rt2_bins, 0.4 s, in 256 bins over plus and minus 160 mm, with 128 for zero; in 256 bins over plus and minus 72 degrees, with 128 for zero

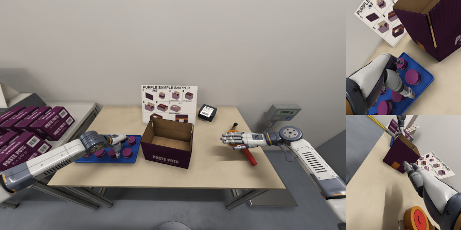R 463 -353 126, 8 27 -96, 28 92 28, 28, tips 56 104 75, 27 143 97, 4 150 106, -17 144 98, -39 120 88. L 496 283 88, -1 0 -100, -94 33 1, 67, tips 15 10 124, 15 -100 126, 6 -43 75, -10 -40 66, -21 -39 59. Base. Head 0 43. Camera 133 0 688, 73 0 -68, 0 -100 0

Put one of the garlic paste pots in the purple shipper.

0 128 128 128 128 128 128 180 128 128 128 128 128 128 128 128 128 128 128 128 128 128 128 128 127 110 128 128 128 129 128 122 128 128 132 128 128 128 127 128 128 127 128 128 128 128 128 128 128 128
